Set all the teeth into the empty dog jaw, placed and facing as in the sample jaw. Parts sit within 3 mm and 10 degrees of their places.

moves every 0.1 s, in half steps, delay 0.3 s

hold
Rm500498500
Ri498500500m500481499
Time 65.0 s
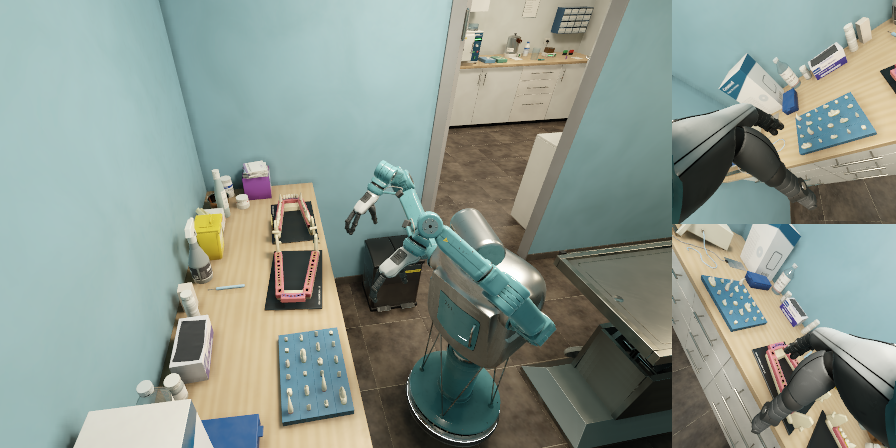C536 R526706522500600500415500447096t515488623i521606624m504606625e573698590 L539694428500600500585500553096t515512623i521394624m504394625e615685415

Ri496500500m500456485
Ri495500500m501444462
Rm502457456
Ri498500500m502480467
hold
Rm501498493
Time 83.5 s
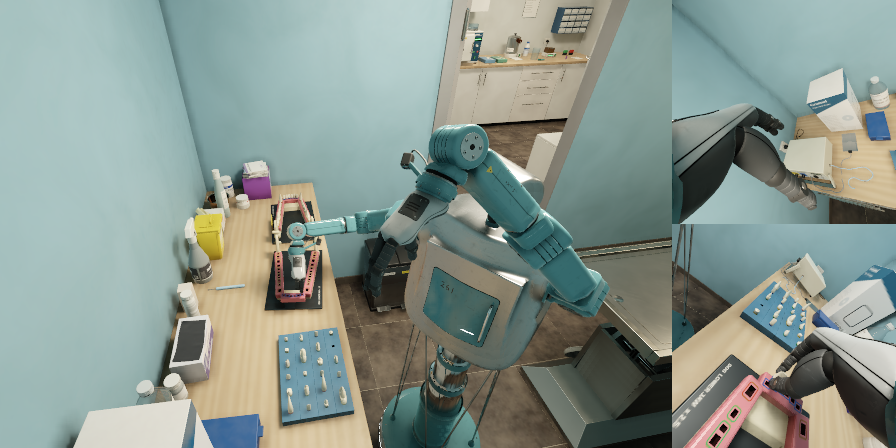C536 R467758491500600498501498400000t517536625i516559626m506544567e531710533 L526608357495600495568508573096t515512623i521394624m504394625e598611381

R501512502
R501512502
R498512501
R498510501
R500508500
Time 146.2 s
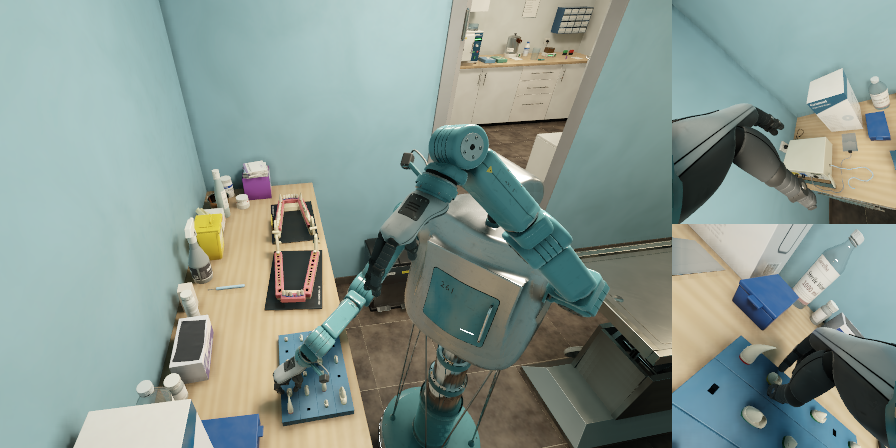C536 R464771395500600500402500483014t515527624i515568626m506544574e525730463 L526608357495600495568508573096t515512623i521394624m504394625e598611382

Rt500503500i500495500
Rt500505500i500493500
Rt500505500
Rt500505500i501492500
Rt500505500i501493500
Rt501501500i501496499
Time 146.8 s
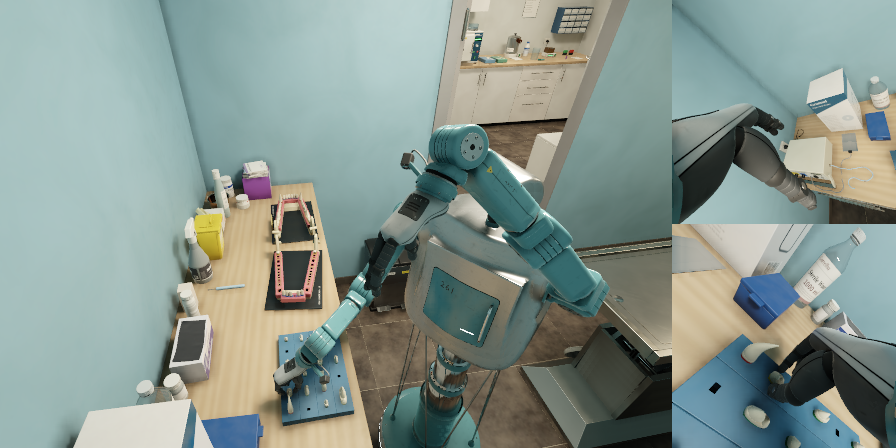C536 R464771395500600500402500483009t515530624i515563626m506544574e525730463 L526608357495600495568508573096t515512623i521394624m504394625e598611382

Rt501505498i501493497m500500498
Rt501507498i501493497m500500497
Rt500510497i501491497
Ri501492498m500500497
Rt500509498m500500497
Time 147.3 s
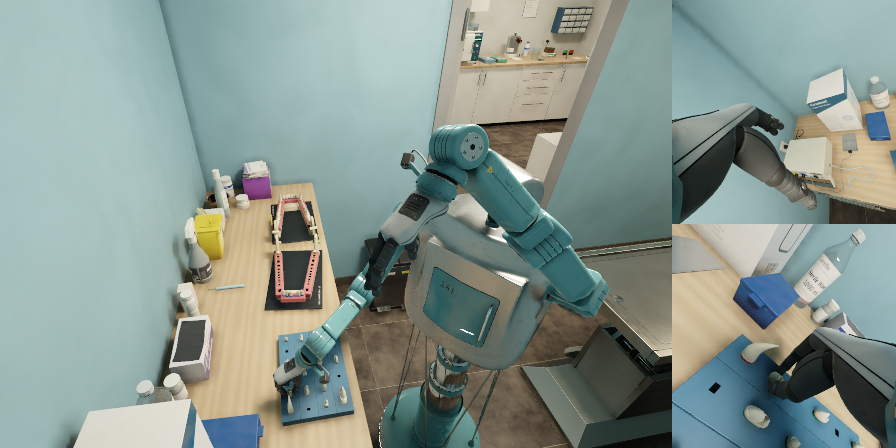C536 R464771395500600500402500483005t515531625i516559626m506544573e525730463 L526608357495600495568508573096t515512623i521394624m504394625e598611382

Rt501508498m500500497
hold
Rm500500497
R500498500
R500490500
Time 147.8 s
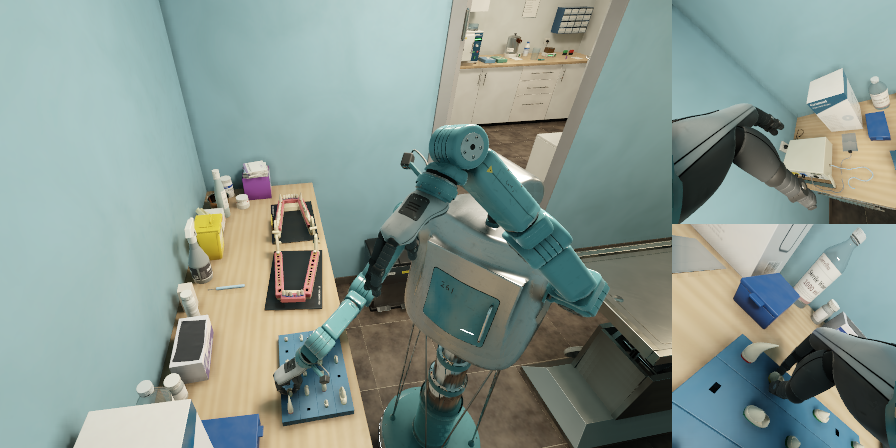C536 R464771395500600500402500483005t515532625i516559626m506544569e525730463 L526608357495600495568508573096t515512623i521394624m504394625e598611382

R500466500m500500497
R498444507
R493426533
R487420565
R482432595e478498570
R480448611
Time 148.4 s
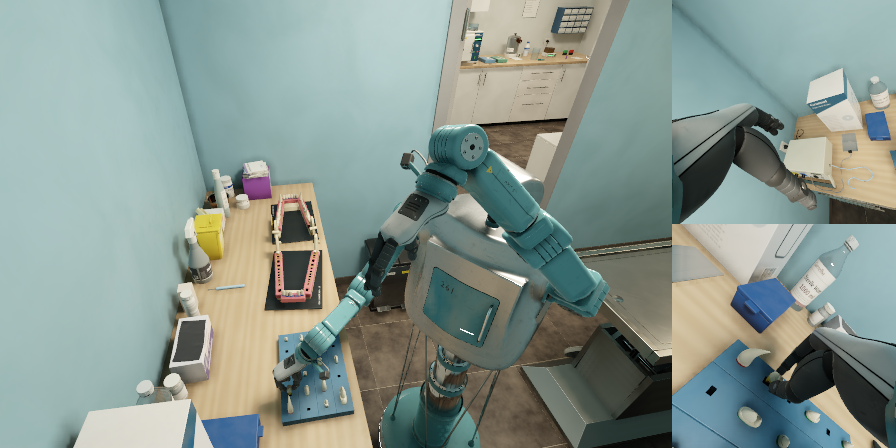C536 R464763396500600500402500483005t515532625i516559626m506544565e524730464 L526608356495600495568507573096t515512623i521394624m504394625e598611382

R477460621500502500500
R478470626
R477478627
R477484627
R477486627
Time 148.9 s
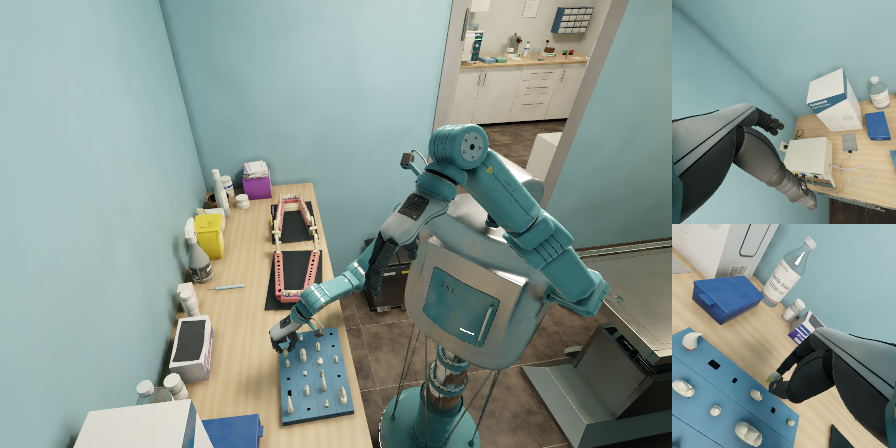C536 R459748423499600499401499483005t515532625i516559626m506544564e521729486 L526608357495600495568507573096t515512623i521394624m504394625e598611381

R477490627
R477494627
R475496628
R475498628502502499500
R475502628
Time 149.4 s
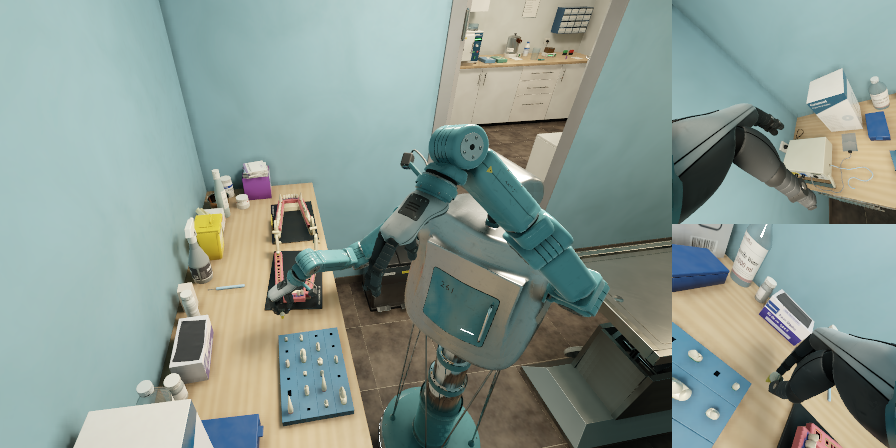C536 R453744457500600499401500483005t515532625i516559626m506544564e526725510 L526608357495600495568507573096t515512623i521394624m504394625e598611381

R475504628
R477506627
R478508628501502502500
R478512628
R477514627
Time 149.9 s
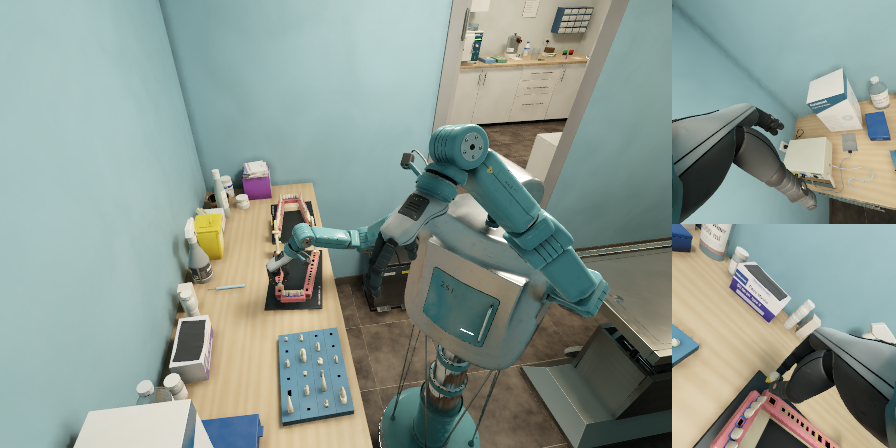C536 R446744491500600499401500484005t515532625i516559626m506544564e533720524 L526608357495600495568507573096t515512623i521394624m504394625e598611381

R475518625
R475522625
R477528621
R481534603
R486536577
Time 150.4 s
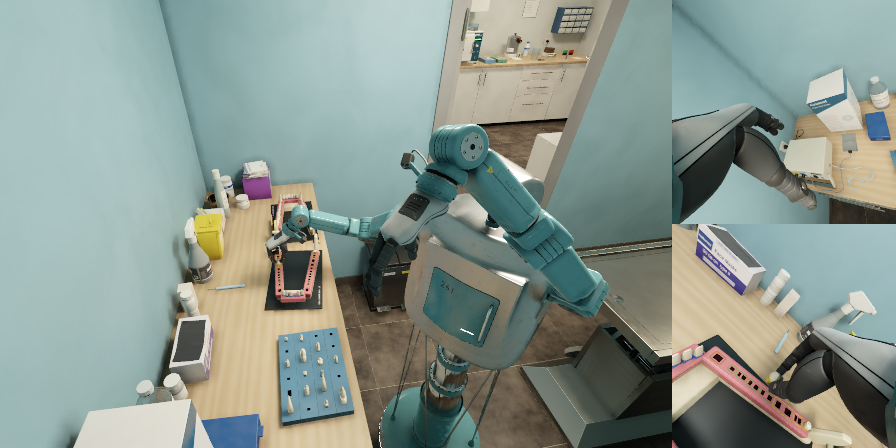C536 R440748525500600499401500485005t515532625i516559626m506544564e533714530 L526608357495600495568508573096t515512623i521394624m504394625e598611381

R491530545501502502500
R496524521
R499514508
hold
hold
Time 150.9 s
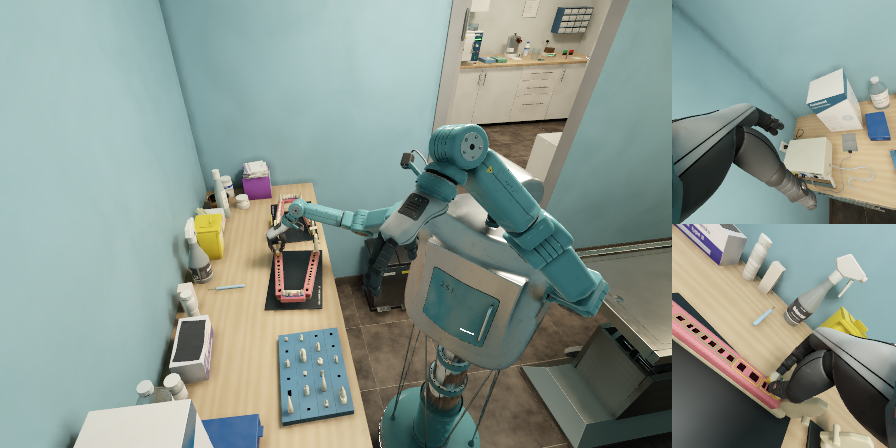C536 R436756546499600499401499486005t515532625i516559626m506544564e528710531 L526608357495600495568508573096t515512623i521394624m504394625e598611381

hold
R499502498
R498502497500500497500
R498504497
R499508498
R500510500
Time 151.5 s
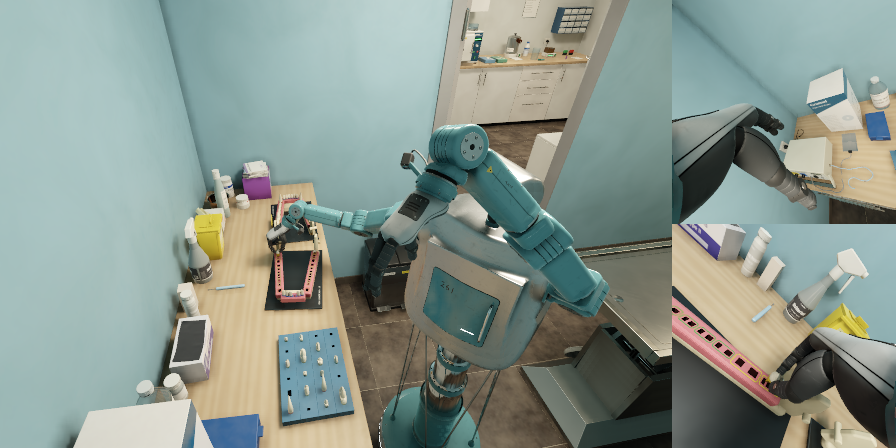C536 R436758547500600500401500486005t515532625i516559626m506544564e527710531 L526608357495600495568508573096t515512623i521394624m504394625e598611381

R500512500
R500512500
R500512500
R500512500
R500512500
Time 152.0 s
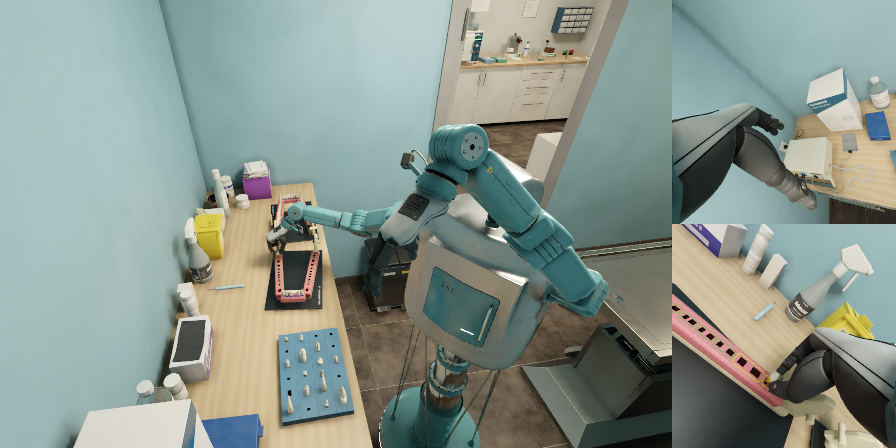C536 R436760546501600500401501486005t515532625i516559626m506544564e526710530 L526608357495600495568508573096t515512623i521394624m504394625e598611381

R500512500
R500508500
hold
hold
Rt501506499i501494499
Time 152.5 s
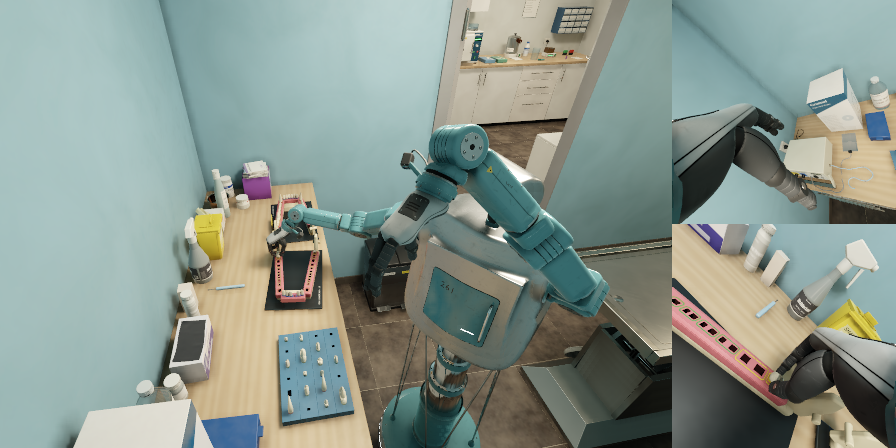C536 R436763546501600500401501486005t515532625i516559626m506544564e526711529 L526608357495600495568508573096t515512623i521394624m504394625e598611381

R500498500t500502500i500498500
Rt500499500i500501500
R500498500t500499500
R500490500t500498499i500502499
R503478498t500498500i499503500
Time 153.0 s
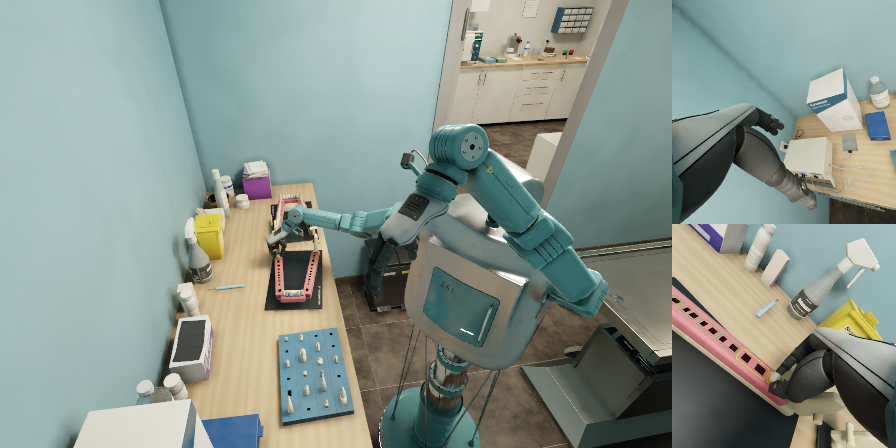C536 R436763546501600500401501486006t515531625i515560627m506544564e526711529 L526608357495600495568508573096t515512623i521394624m504394625e598611381

R514466482t500494499i499508499m500500502
R529460460t501498500i500503500m500498504
R549464432t501499500i500503500m500499507
R564472410
R569480399t500501500i500500499m500501504
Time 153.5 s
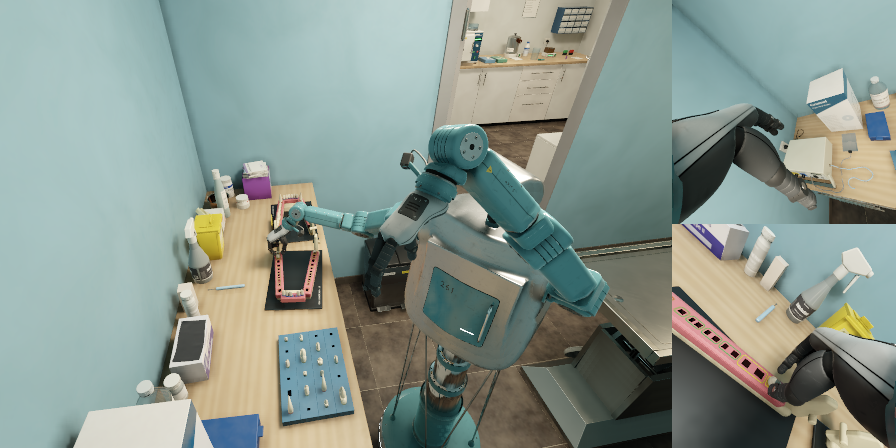C536 R439756542500600500401500486014t515526624i515566626m506544566e531712531 L526608357495600495568507573096t515512623i521394624m504394625e598611381

R568486395m500500502
R565492391500498500500m500500502
R561496390m500500502
R557498388499498498500
R556500386m500501502
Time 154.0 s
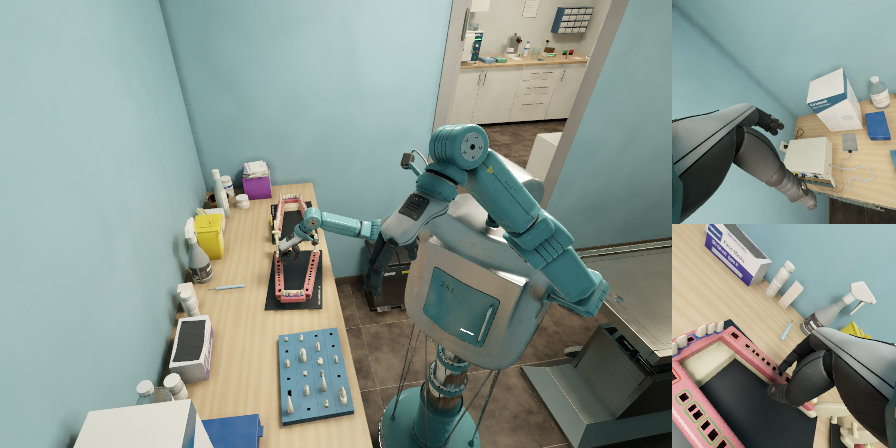C536 R456751516500600501401500486012t515528624i515566625m506543572e548722528 L526608357495600495568507573096t515512623i521394624m504394625e598611381

R553502386
R549502384m500500501
R544504383
R541506383500498500500
R540508381
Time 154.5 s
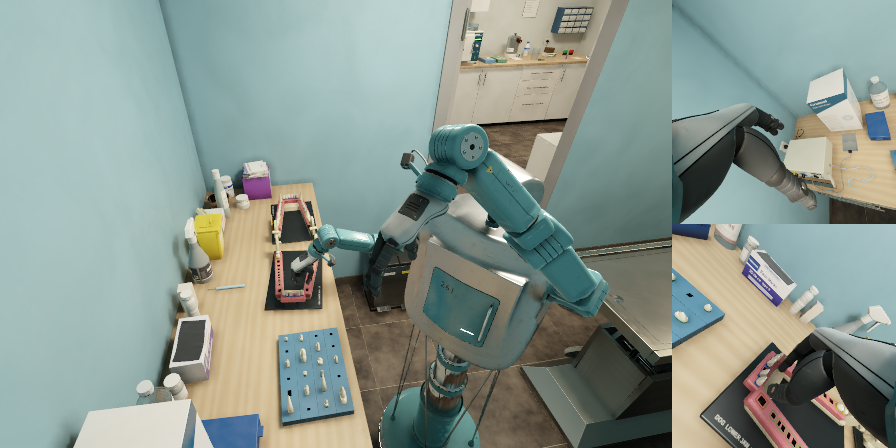C536 R471751486500600501401500485013t515528624i515566625m506544574e555729520 L526608357495600495568508573096t515512623i521394624m504394625e598611381

R537510381
R534512380499498498500
R529516384
R523518399e488516439
R516518419e480506467
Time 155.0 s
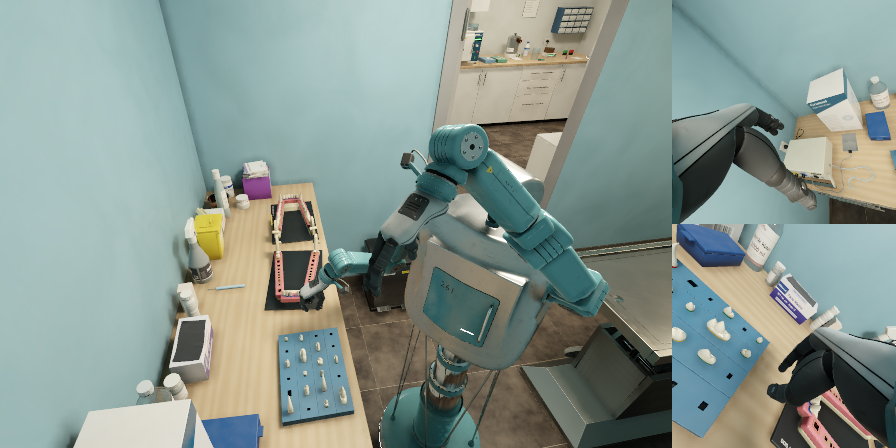C536 R481753454500600501401500484012t515528624i515566625m506543574e552737503 L526608357495600495568508573096t515512623i521394624m504394625e598611381

R509520450e485500487
R506518475e496502495
R503510490
hold
hold
